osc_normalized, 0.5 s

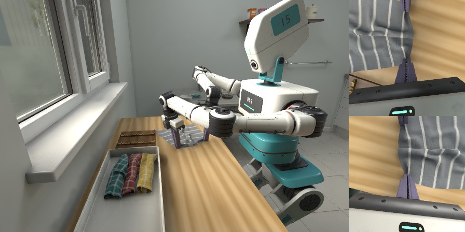R 320 -99 15, 12 2 -99, 16 -99 -1, 3. L 480 -38 15, -18 -10 -98, -47 88 0, 2. Base. Camera 561 802 485, -7 -94 -34, -100 8 -1

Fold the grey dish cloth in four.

[0.001, -0.009, 0.000, 0.000, -0.004, -0.002, 1.00, 0.004, -0.010, 0.000, 0.002, 0.008, -0.006, 1.00, 0.000, 0.000, 0.000]
